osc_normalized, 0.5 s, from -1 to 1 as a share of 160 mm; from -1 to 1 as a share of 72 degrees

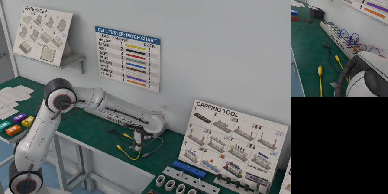R 494 -291 31, -8 23 -97, 94 35 0, 0, tips 25 51 154, 27 78 157, 9 64 89, -14 61 79, -31 60 72. Base. Camera -620 -691 983, 83 26 -49, 29 -96 -1

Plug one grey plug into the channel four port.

[-0.132, 0.323, 0.145, -0.002, -0.001, -0.001, 1.00, 0.005, 0.033, -0.013, 0.008, -0.037, -0.019, 0.000, 0.000, 0.000, 0.000, 0.000, 0.000, 0.000, 0.000, 0.000, 0.000, 0.000, 0.000]
